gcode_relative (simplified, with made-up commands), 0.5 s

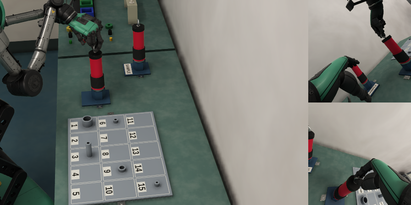R 453 -220 232, 13 -13 -98, 46 -87 17, 0, tips 15 42 124, 25 51 126, 6 55 125, -10 43 56, -22 42 51. L 570 -13 156, 27 -66 -70, -26 65 -71, 96, tips 15 12 123, 21 -106 124, 4 -106 125, -12 -107 122, -28 -104 102. Base. Camera -525 -1660 1184, 54 61 -58, 75 -67 0

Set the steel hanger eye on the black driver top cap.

T1 G91 G1 X0.0 Y0.0 Z0.0 A0.0 B0.0 C0.0 S20.7
T1 M100 (thumb) 0.2 -15.6 -0.2
T1 M100 (index) 0.1 14.3 0.1
T1 M100 (middle) 0.5 13.0 0.5
T1 M100 (ring) 0.1 -1.8 3.7
T1 M100 (little) -0.7 -0.2 2.4
